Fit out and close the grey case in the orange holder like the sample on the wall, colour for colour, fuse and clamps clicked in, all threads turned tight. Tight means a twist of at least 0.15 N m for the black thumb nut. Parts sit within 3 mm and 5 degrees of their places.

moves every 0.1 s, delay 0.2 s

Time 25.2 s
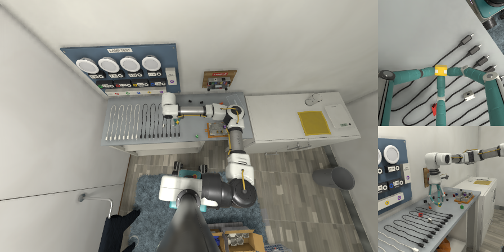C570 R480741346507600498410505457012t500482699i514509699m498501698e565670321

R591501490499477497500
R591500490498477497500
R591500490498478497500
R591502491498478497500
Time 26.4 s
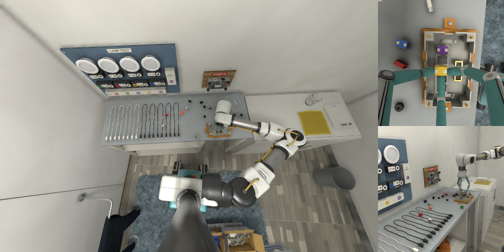C570 R559746341513599501459506409012t500482699i514509699m498502698e626665285

hold
hold
hold
R499501499
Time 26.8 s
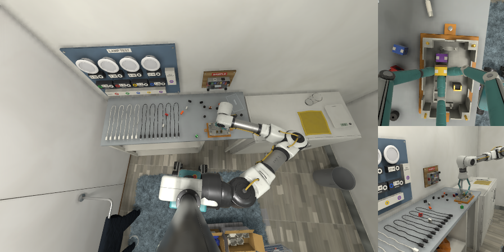C570 R561749341514599501461506408012t500482699i514509699m498502698e627667283

R500502499500501500500
R500504499500501501500
R500505498500502501500
R500506498
R499507498
R499507499
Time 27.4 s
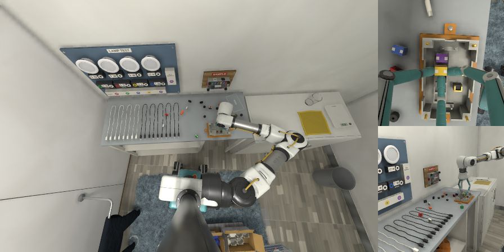C570 R561750341513599501460506409012t500482699i514509699m498502698e628667283

R499507499
hold
hold
hold
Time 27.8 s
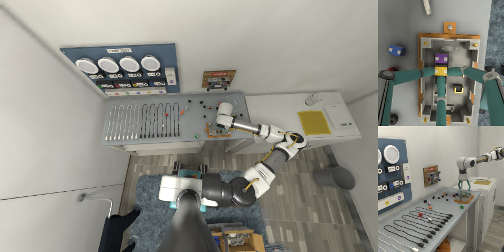C570 R561752340513599501459506409012t500482699i514509699m498502698e627668283

hold
R499501499t500504499i496496499m501499500
R499502499t500501500i500500501m500500501
Rt500499500i501500500m499500500
Rt500498500i501500499m499501499
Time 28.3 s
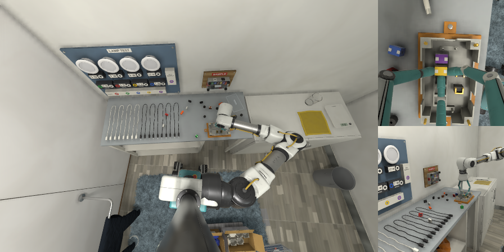C570 R561753341513599501459506409012t500482699i514509699m498502698e627668283

R500499499t500497500i502500499m498501499
R500496499t500497500i502501500m497502500
R500490500500501500500t500495500i505502500m491505501
R498484503500502501500t500497500i503501500m486508501
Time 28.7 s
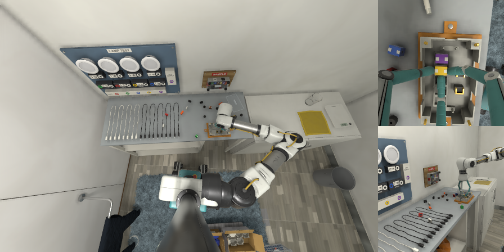C570 R561753341513599501459506409016t500480699i516510699m497502698e627668283

R495478511501506502500t500500501i501500500
R491476521503512503500t500502500
R485479536504520505500m497501500e478495529
R480484550505527507500m498500501e471499535
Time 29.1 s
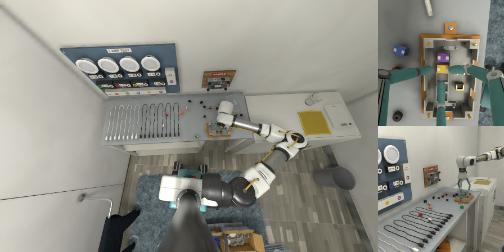C570 R561748342512599501457506410031t500476699i520512699m484510699e627667283

R476490562505534509500e464504540
R473496567505537510500e459508542
R474499564504536510500e458510540
R477501557504531509500e459510536
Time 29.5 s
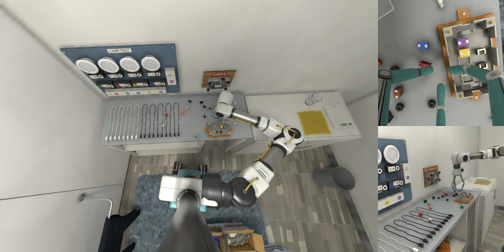C570 R555743357505600503434506425032t500478699i519511699m480511700e622665290

R482502543503524507500
R487505530502517506500
R493505516
R497505508501505502500
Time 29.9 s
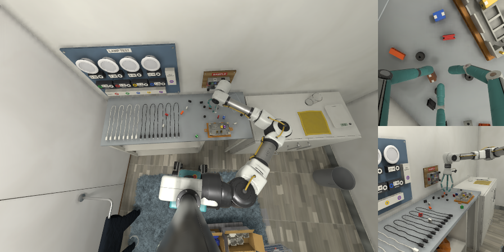C570 R547742377496600506411500455032t500478699i519511699m480511700e612667299

hold
R499502499
hold
hold
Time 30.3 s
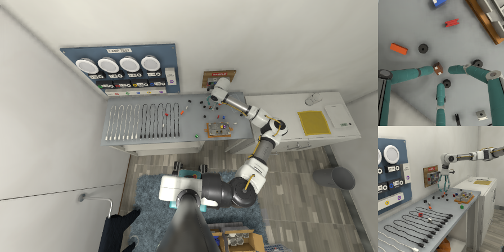C570 R545744382494600507407497463032t500478699i519511699m480511700e610668301

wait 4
R501501498
hold
hold
hold
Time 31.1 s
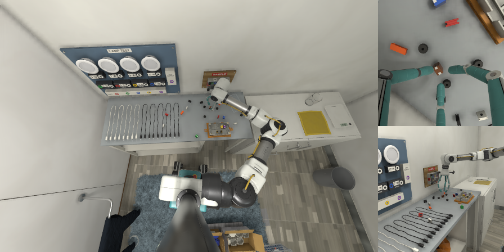C570 R545744382494600508407497463032t500478699i519511699m480511700e610668301

hold
R500505499
R499510499
R498518499
R497522500
R498524500
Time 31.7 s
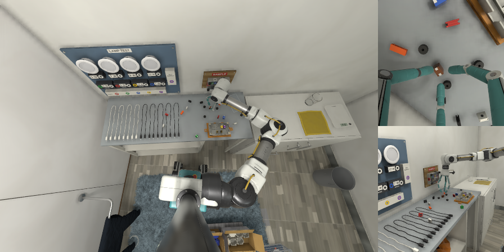C570 R545745382494600508407497463032t500478699i519511699m480511700e610669301

R498521500t500502500i498499500m503499499
R499517499t500504500i496498500m505498499
R499511499t500504500m505498500
R500506499t500504500i497498500m504498500
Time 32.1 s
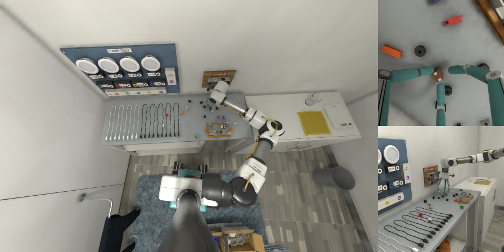C570 R545753382494600508407497463031t500478699i519511699m481511700e609673301

R500503499t500499500i497498500m499500500
Ri497498500
Ri497498500
Ri497498500
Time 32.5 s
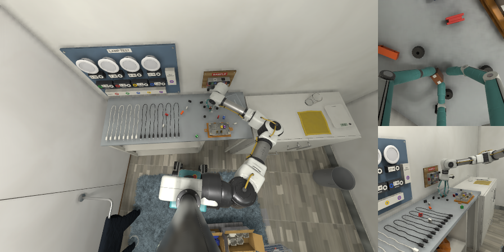C570 R544755383494600508407497463023t500481699i514508699m484510700e608674301

Ri497498500
Ri497498500
Ri497498500
Ri497498500
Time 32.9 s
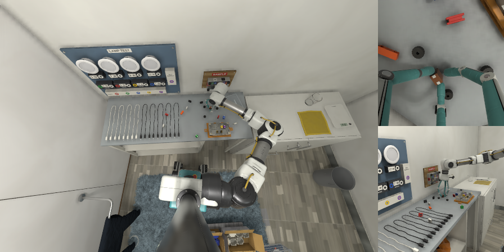C570 R544755383494600508407497463022t500480699i510506699m483510699e608674301

Ri496498500
hold
Ri496498500
Rt500501500i499500500m501499500
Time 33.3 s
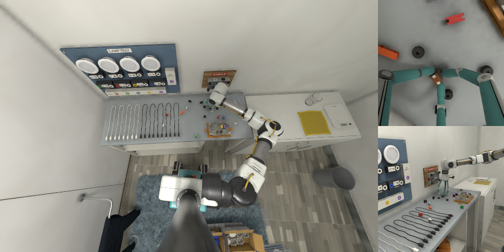C570 R544755383494600508407497463019t500480699i507504699m483510699e608674301

Rt500505499i495497498m507496498
Rt500502500i499499500m501499500
hold
Rt500504499i495497498m505496498
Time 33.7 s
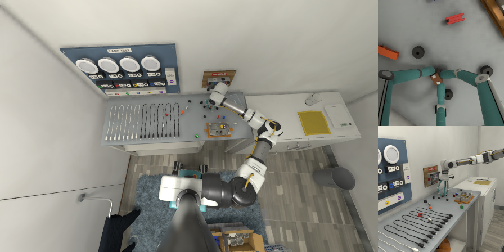C570 R544755383494600508407497463015t500481699i503502699m484509699e608674301

Rt500507498i492495496m509495497
Rm509494497
Ri493496497
Ri495497498m506495498
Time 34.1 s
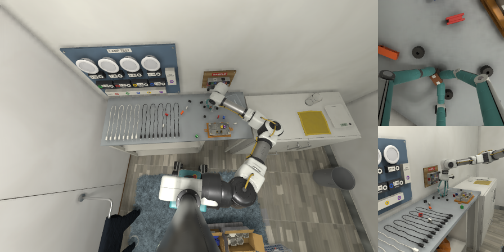C570 R544755383494600508407497463013t500482699i502501699m485509699e608674301

Rt500504499i496498499m505496499
hold
hold
R500499498
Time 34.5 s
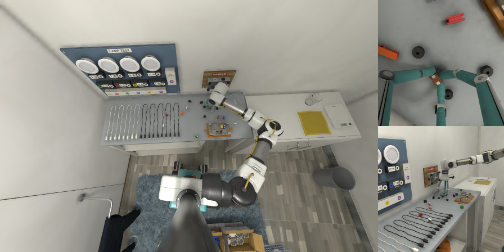C570 R544755383494600508407497463013t500482699i502501699m485509699e608674301

R501496498
R501489497500501500500
R502481494500503500500
R504474487500510500500
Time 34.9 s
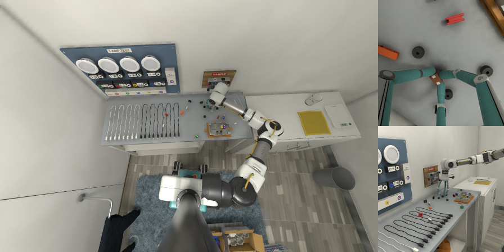C570 R544755382494600508407497463013t500482699i502502699m485509699e608674301

R506470477499518499500e502488501
R509472464498530499500
R511476453498541498500
R513485444499550498500t500505498i494497497m507495497
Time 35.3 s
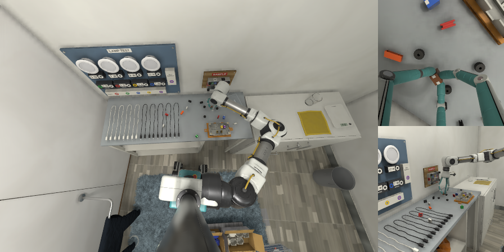C570 R546748379495600508404497472013t500482699i502502699m485509699e612671299

R515492439499556498500t500506498m508494497
R515500437500558498500i493496497
R514505439501557498500e514508482
R512512446501550499500e510509485
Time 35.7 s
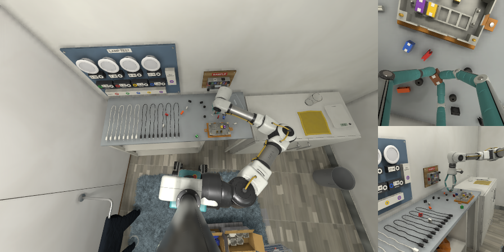C570 R550741363501600508403499523013t500482699i502501699m485509699e620669292

R510517456502541499500i494497498m508494497
R507520469501529499500
R504519480501518499500
R501515489500509499500
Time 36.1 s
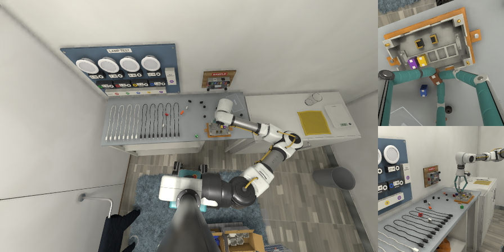C570 R555744345507599508431499573012t500482699i502501699m485509699e627672283

R500510495
hold
hold
hold
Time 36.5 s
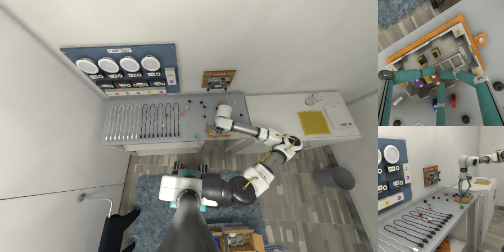C570 R556749340509599507444499583012t500482699i502501699m485509699e627674281

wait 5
R499501499
R499501499500500501500
R499502499
R499503498500501501500
R498505498500501501500
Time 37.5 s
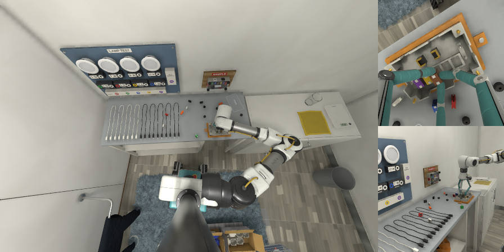C570 R556749341509599507444499583012t500482699i502501699m485509699e627675281

R498507498
R499508499m508493497
R499507498
R499506498
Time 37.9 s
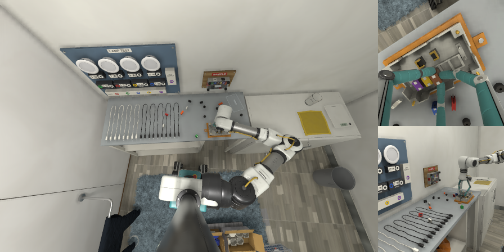C570 R556751341508599507445498583012t500482699i502501699m485509699e628675280

hold
hold
hold
hold
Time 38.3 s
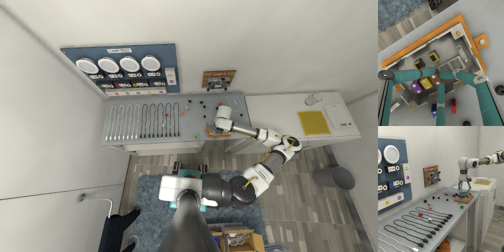C570 R556753340507599507445498583012t500482699i502501699m485508699e627676280

R500501499t500504499i496498498m505495498
R500502499t500501500i499499500m501499500
Rt500499500i501500500m499500500
R499501499t500499500i501501500m499501500
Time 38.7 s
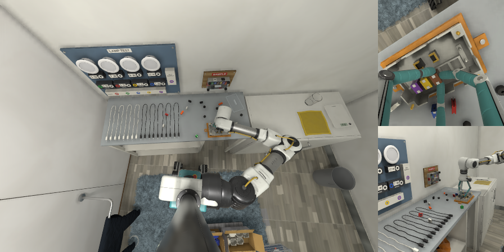C570 R556753340507599507445498583013t500482699i502501699m485508699e627676280

R499499499t500498500i502501500m498501500
R499495499t500498500i502502500m498501500
R500488500500502500500t500495500i507504500m496502500
R502481502500505501500i512507500m497502500
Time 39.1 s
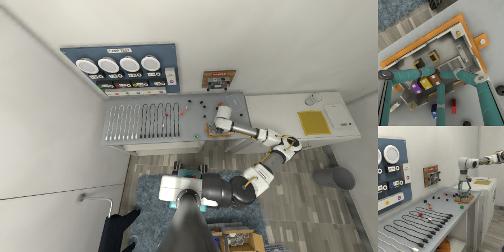C570 R556753341507599507445498583017t500479699i503502699m483510700e627676280

R506476506500513502500t500498500i514508500m499501500
R511476512500523503500t500502501m501500500
R517480521500537504500
R522487527500548505500t500502500e493496512
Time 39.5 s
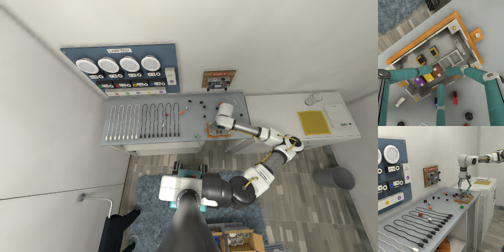C570 R557747342507600506452498588032t500475699i516510699m480512700e628674280

R526494532500556505500e491499514
R528497534500559505500e489501516
R527499533499558504500
R524500530499553504500
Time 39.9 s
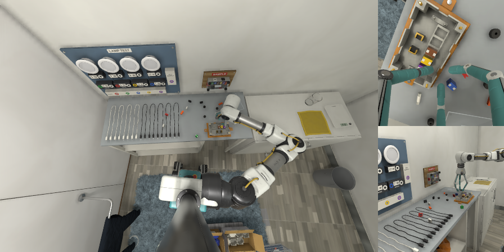C570 R564742351504600503504497600032t500478699i519512699m481511700e629671280

R519503523499542503500
R514504516499531502500
R508506509500518500500
R503506504500509500500
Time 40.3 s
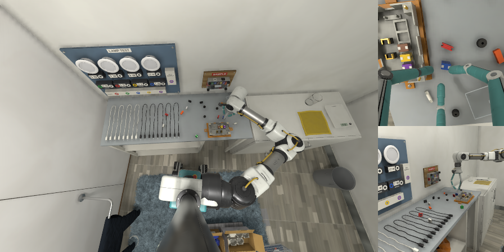C570 R572742360500600500558500582032t500478699i519512699m481511700e627672281

hold
hold
hold
hold
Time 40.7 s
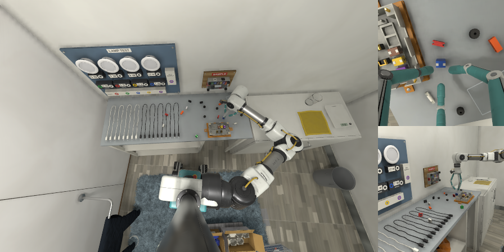C570 R573744362500600500567501574032t500478699i519512699m481511700e627673282

R499505499
R499511499
R499518499
R498522499
R498523498
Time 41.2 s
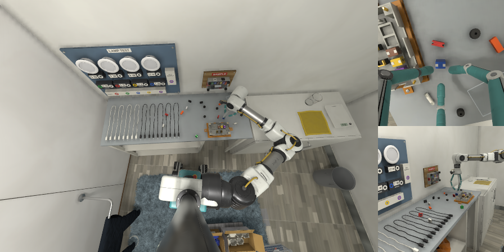C570 R573746362500600500567500574032t500478699i519512699m481511700e627674282

R498522498t500502500i499499500m503498500
R499517498t500505500i497498500m504497500
R499511499m504497500
R500506499t500505500i497498500m505497500
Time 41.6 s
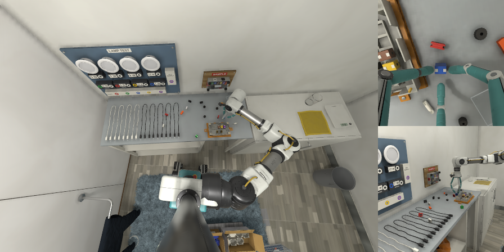C570 R573753362500600499567501574030t500479699i519511699m482510700e626677281

Rt500499500i501500500m505498500
Rt500499500m505498500
R499501498m505498500
Rm504497500
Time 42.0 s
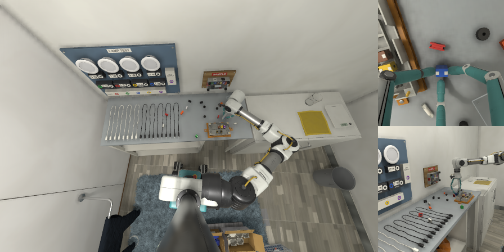C570 R573755362500600500567500574022t500482700i518511699m488507700e626678281

Rm504497500
Rm504497500
Rm505497500
Rt500502500i498499500m502499499
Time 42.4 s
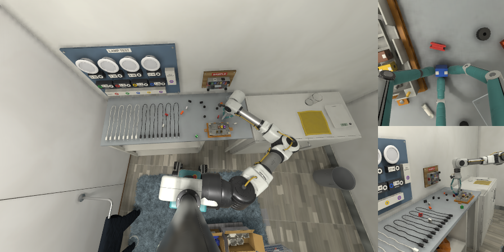C570 R573755362500600500567500574019t500481700i518511699m493504700e626678281

Rt500507498i493496498m506497497
Rt500505500i496498500m502499500
Rt500502499i498498499m503499499
Rt500505498i493495497m508495497
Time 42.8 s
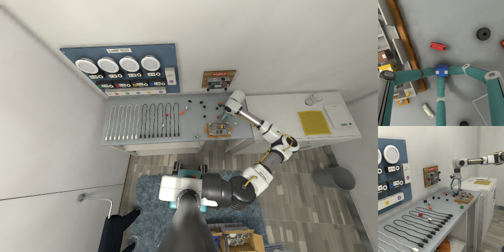C570 R573755362500600500567500574014t500483699i517510699m497502699e626678281

Rt500506498i492494497
Ri491495497
hold
R499499499t500504499i495496499m504497498
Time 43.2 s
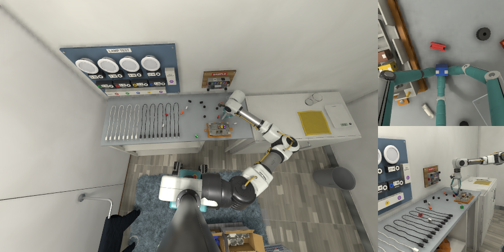C570 R573755362500600500567500574013t500484699i517510699m498501699e626678281

R499498499
R499493499
R499486499500498500500i494496498e490495515
R498478497500493500500e491491515
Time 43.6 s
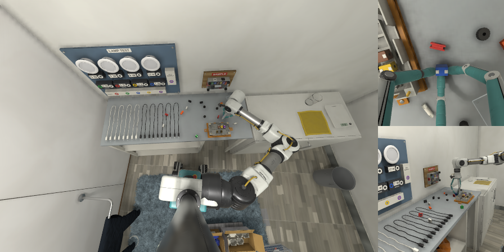C570 R573754362500600500567500574013t500484699i517510699m498501699e626678281

R496471495500486500500
R493470493500474500500
R490473490500461500500
R487480487500449500500
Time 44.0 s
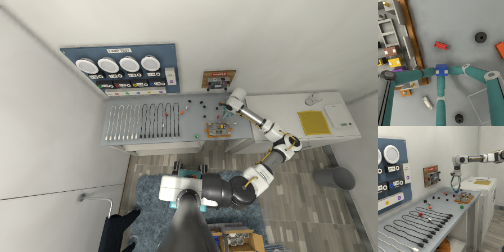C570 R572747362500600500559500581013t500484699i517510699m498501699e626675282

R485488485500441500500
R484495484500437499500t500505499i493496498m506497498e491496514
R484499484500434499500t500506498i492495497
R484500484500433500500m507496497
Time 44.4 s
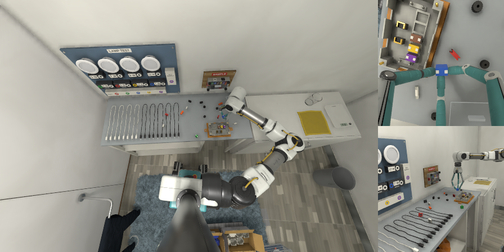C570 R568741358500600500506500600013t500484699i517510699m498501699e627672282

R484500484499433500500i492494497
R484500484499433500500
R483500484499433500500e490499514
R483501484500433500500e490498514
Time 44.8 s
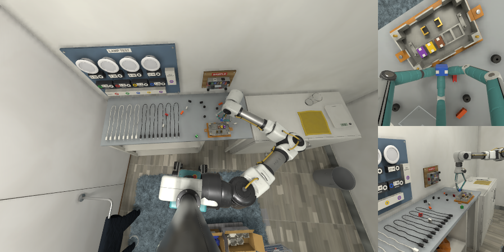C570 R563741353500600500436500577012t500484699i517510699m498501699e628670282

R483500484500433500500
R484501484500433500500
R484501484499433499500
R484502484499434499500
